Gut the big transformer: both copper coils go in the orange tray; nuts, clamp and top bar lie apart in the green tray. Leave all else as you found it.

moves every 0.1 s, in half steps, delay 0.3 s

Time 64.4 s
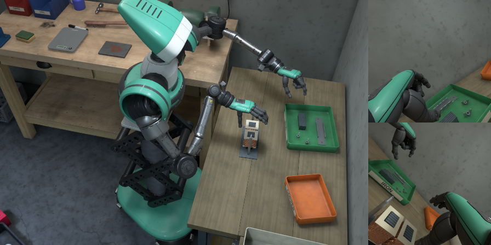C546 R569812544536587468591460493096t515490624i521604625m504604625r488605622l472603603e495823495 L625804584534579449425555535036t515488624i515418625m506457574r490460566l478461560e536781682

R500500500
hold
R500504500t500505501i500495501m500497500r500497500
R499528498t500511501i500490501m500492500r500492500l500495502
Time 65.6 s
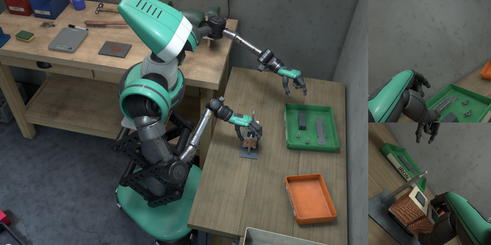C546 R570830543535587466592461495059t515510625i521584626m504584626r487584622l473590609e486826492 L625804584534579449425555535036t515488624i515418625m506457574r490460566l478461560e536781682

Rt503530495i500485499m500493499
Rt503532493i500481498m500489498l500498500
Rl500496500
Rr501495499
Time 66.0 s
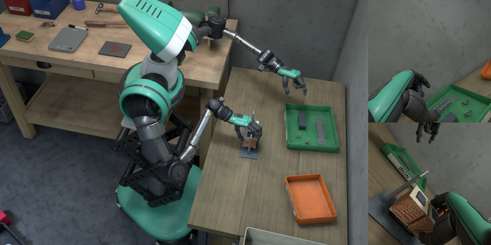C546 R569830543535587466592461495058t515512624i521585625m504585625r487585622l473585609e486826492 L624804584534579449425555535036t515488624i515418625m506457574r490460566l478461560e536781682

hold
R500500500
R500488500e509494495
R500472500
R501452502
R499436502t502532493r500495500
R499432502
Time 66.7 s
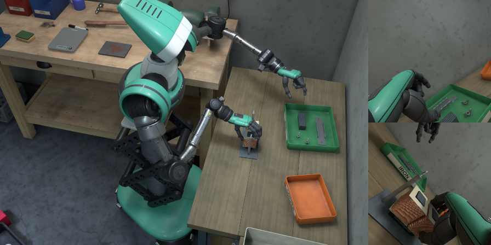C546 R570829543534588466592462495056t516513624i522584625m504584625r488584621l473581609e488825492 L625804584534579449425555535036t515488624i515418625m506457574r490460566l478461560e536781682

R500426500
R505416496i499486498r500496500
R513408488e548472509
R531416469500496500500t500530493i499485498r500496500e542466494
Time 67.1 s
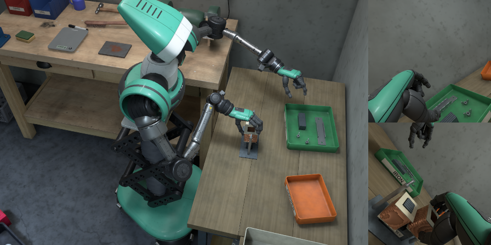C546 R569818543534588466592462495054t516512624i522581625m504582625r487582621l473581609e493823495 L625804584534579449425555535036t515488624i515418625m506457574r490460566l478461560e536781682

R546430450501494502500e530468481
R558464434499492502500e508480469
R566494425499490502500e489488461
R570518422501490502500e478494458
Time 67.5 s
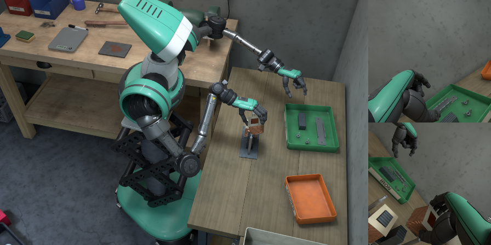C546 R574800538535588467592462496052t517515624i521582625m504581625r487580621l473581609e502817494 L625804584534579449425555535036t515488624i515418625m506457574r490460566l478461560e536781682

R570528422501492502500e477494463
R568532423501492502500t499530493r501496500e483492468
R568530425501490502500e488488472
R568532425500490500500e495486476
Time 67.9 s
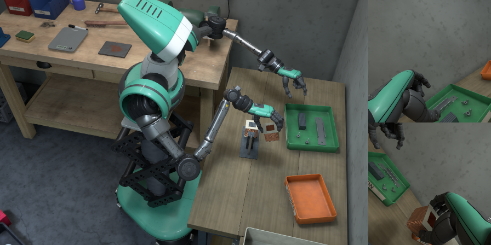C546 R589801522534589469594465503052t517515624i521582625m504581625r487580622l473581609e499815486 L625804584534579449425555535036t515488624i515418625m506457574r490460566l478461560e536781682

R568530425500492500500
R568532425501492502500
R568530423501492502500
R564538426499492502500
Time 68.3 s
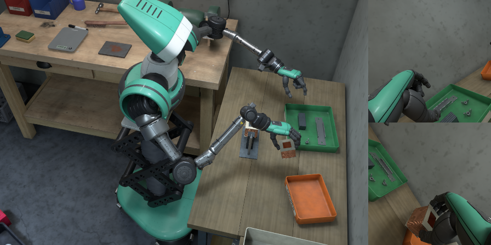C546 R604808506534590472594467509052t516515624i521582625m504581625r488581622l473581609e498812482 L625804584534579449425555535036t515488624i515418625m506457574r490460566l478461560e536781682

R562544431498492501500t498529493m501493499
R553562444500492500500
R538578458
R520578476
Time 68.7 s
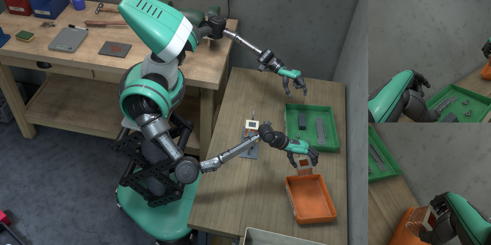C546 R619817490533591474594470515052t516515624i521582625m504581625r488581622l473581609e503807481 L625804584534579449425555535036t515488624i515418625m506457574r490460566l478461560e536781682

R506564492498498499500
R500542500
R498522501
R496520501
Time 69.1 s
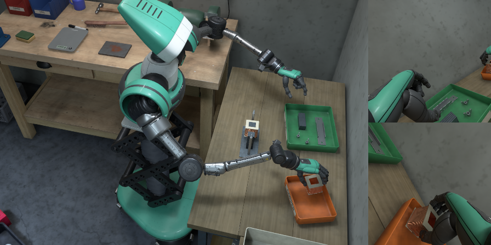C546 R626833482533591475594471518052t515515624i521582625m504582625r488581622l473581609e504808483 L625804584534579449424555535036t515488624i515418625m506457574r490460566l478461560e536781682

Rt503528493m500491498
hold
hold
R498518499t504521497i500488499m500493499r500496499
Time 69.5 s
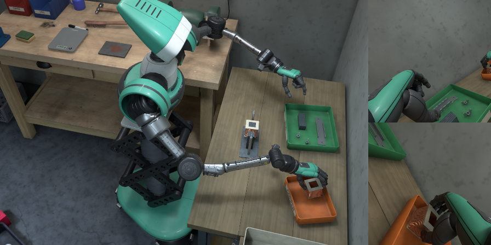C546 R626835482534590474594470519052t512516624i521582625m504583625r488583622l473581609e504808484 L624804584534579449425555535036t515488624i515418625m506457574r490460566l478461560e536781682

Rt501507500i500496500m500497500r500498500
R499516498t500499500i500501500m500501500r500501500l500501500
R499510498t500499500i500501500m500501500l500502500
R498496499t500499500i500501500m500501500r500501500l500503500
R496478499t500499500i500502500m500502500r500502500l500503500
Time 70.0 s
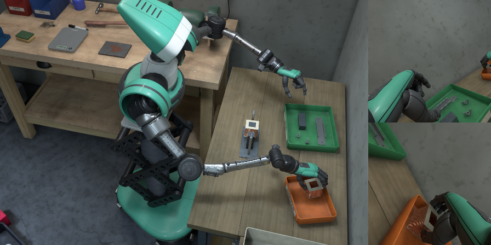C546 R626835482534590474594470519054t512515624i521583626m504584625r487585622l473581609e504808484 L624804584534579449425555535036t515488624i515418625m506457574r490460566l478461560e536781682

R496460501t500494500i500505500m500505500r500505500l500507500
R495446505502500499500t502487500i500511500m500510500r500510500l500508499
R488430518504502499500t502484501i500515500m500514500r500514500l500510497
R476418532504504499500t502483500i500515499m500515500r500512500l500512495
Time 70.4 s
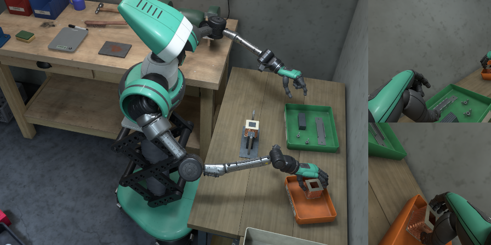C546 R626833482533591475594471519059t512512624i521586626m504587626r487587622l473585609e504807483 L625804584534579449425555535036t515488624i515418625m506457574r490460566l478461560e536781682

R461426553506506498500t502489499r500509500l500511495
R447444571510506497500i500502500m500504500r500505499
R440466581512508497500r500502499e478524502
R437480586512508497500m500499500
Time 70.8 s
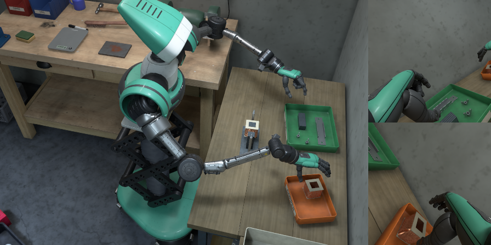C546 R622817487534591476594469516096t514493624i521604625m504603626r487602622l472599605e503807481 L625804584534579449425555535036t515488624i515418625m506457574r490460566l478461560e536781682

R436486589512508499500
R436486589512508499500
R436486589512510497500
R436486589512510497500
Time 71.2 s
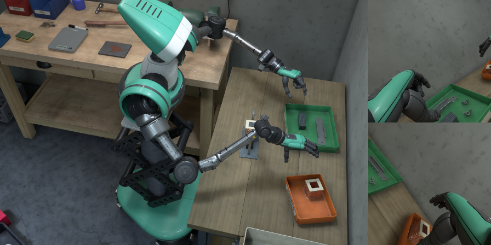C546 R610810505536591482593465508096t515490624i521604625m504605626r487605621l472603603e498813483 L625804584534579449425555535036t515488624i515418625m506457574r490460566l478461560e536781682

R436486591512508499500
R436486589512508499500
R436488589512508497500
R436488589512508497500
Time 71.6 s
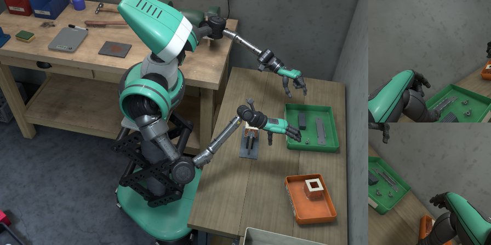C546 R596807523538592487592462498096t515490623i521604624m504605626r487605621l472603603e496819490 L625804584534579449425555535036t515488624i515418625m506457574r490460566l478461560e536781682

R436492591512510497500
R437502586510510499500e503516547
R448532573508506500500e486518531
R461558555506504498500e465524514
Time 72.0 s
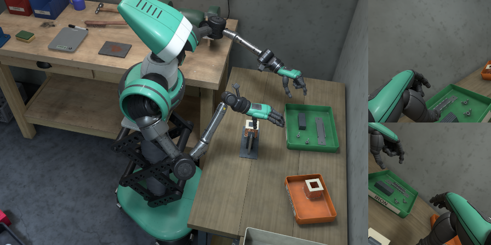C546 R582804542540591493591459488096t515490623i521604624m504605626r487605621l472603603e496824500 L625804584534579449425555535036t515488624i515418625m506457574r490460566l478461560e536781682

R477560529504502499500e463520502
R491544511
R499524502
R500508500
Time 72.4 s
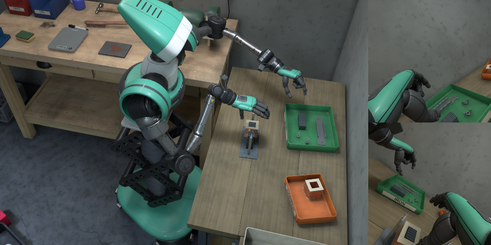C546 R572812557541591496589459482096t515490623i521604624m504605626r487605621l472603603e491828504 L625804584534579449425555535036t515488624i515418625m506457574r490460566l478461560e536781682

hold
hold
hold
hold
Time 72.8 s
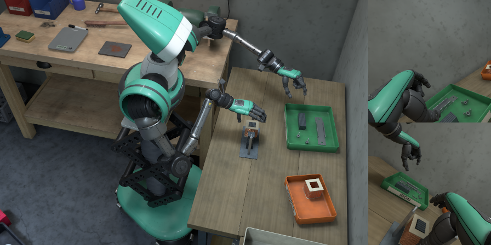C546 R571816557541591497589459481096t515490623i521604624m504605626r487605621l472603603e489829503 L625804584534579449425555535036t515488624i515418625m506457574r490460566l478461560e536781682

R504530499t500509501i500491501m500496500r500493500l500496502
R506558500t500514501i500486501m500490500r500488500l500492504
R504564499t500514500i500487500m500489499r500487500l500492504
R500552500502500499500t500511500i500489500m500489500r500487500l500493503
R500534500t500511500i500488500m500488500r500487500l500492503
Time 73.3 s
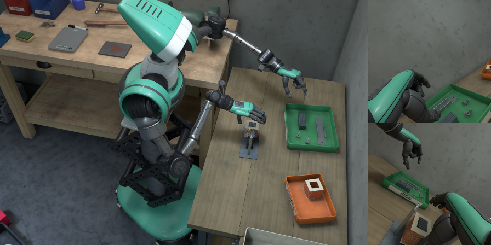C546 R572822557541591496589459482085t515498625i521595626m504600626r487598621l472599605e486830502 L625804584534579449425555535036t515488624i515418625m506457574r490460566l478461560e536781682

R500514500i500488500m500488500r500487500l500490502
Rt500501500i500501500m500488500r500501500l500488501
R498504501t500507500i500498500m500501500r500499500l500495500
Rt501520498i499491500m500500499r500498500
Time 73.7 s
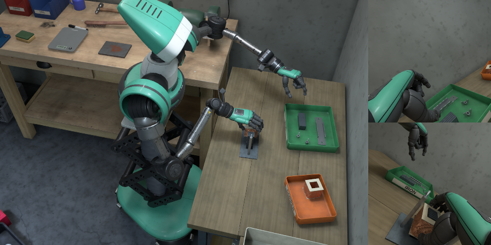C546 R572830557541591497589459481060t515509624i521584625m504585625r487585621l472588609e482831500 L625804584534579449425555535036t515488624i515418625m506457574r490460566l478461560e536781682

Rt502532494i499484498m500497498r501496500
Rt502532494i499482498m500493499r501495500
Rt502532493i500480497m500491498l500498500
Rm500490499
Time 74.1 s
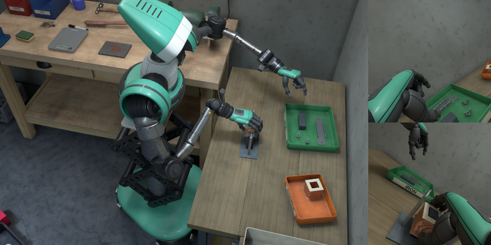C546 R572830557541591497590459481058t515512624i521585625m504585625r487586621l472583609e482831500 L625804584534579449425555535036t515488624i515418625m506457574r490460566l478461560e536781682

Rr500494500
R500496500i499481498m500491499
R500482500e510496497
R498466501e516494500
R498446501
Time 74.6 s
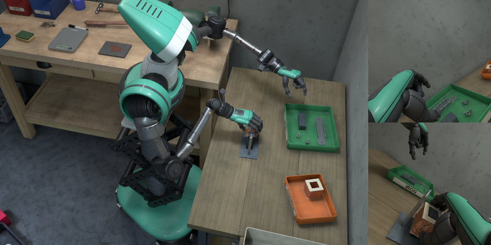C546 R572830557540591497590460481056t515512624i521583625m504584625r488585622l472581609e482831501 L625804584534579449425555535036t515488624i515418625m506457574r490460566l478461560e536781682

R498434499
R498428499499500496500
R503428495t503533493m501494499r500495499
R515432473499498498500
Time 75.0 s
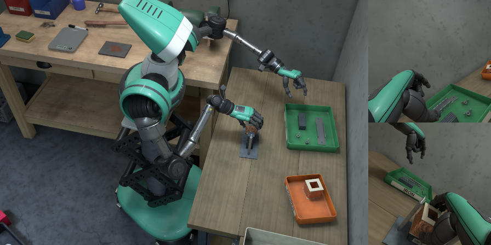C546 R572822557540592498590460481055t515512624i521582625m504583625r487584622l472581609e486829502 L625804584534579449425555535036t515488624i515418625m506457574r490460566l478461560e536781682

R530440446500496500500
R542466422501494502500m500494499r500495500e510480456
R549490407501492502500
R553502400499492502500
